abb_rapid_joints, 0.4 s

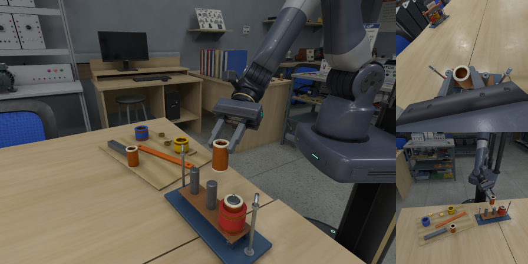R joints -10 34 117 111 40 33, 477 207 947, 47 69 -55, 83 -56 0, 37. Torso joints 504. Base. Camera 540 636 1160, -2 -92 -39, -100 2 1
MoveAbsJ [-9.5,33.9,116.7,111.1,40.4,33.3], vmax, fine, tool0;
g_MoveTo 37.4;
Set_torso [503.9];
Set_base [0.0,0.0,0.0];

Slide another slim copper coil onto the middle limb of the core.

MoveAbsJ [-14.1,38.0,112.1,116.0,38.3,32.1], vmax, fine, tool0;
g_MoveTo 27.5;
